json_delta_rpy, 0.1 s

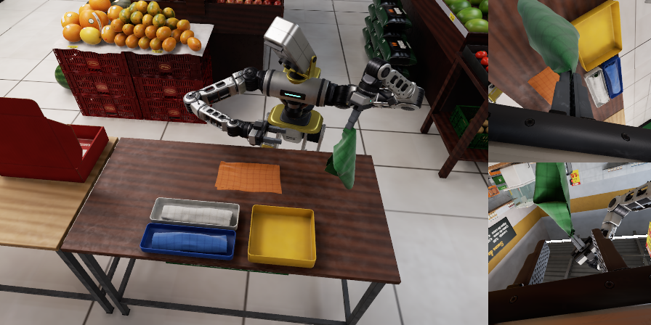R 377 19 269, 2 100 9, -100 2 1, 58. L 398 266 411, 35 -18 -92, 84 -37 39, 3. Base. Camera 1373 213 1159, -65 -23 -72, -34 94 0

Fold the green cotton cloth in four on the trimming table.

{"left": {"grip": 0.01}}
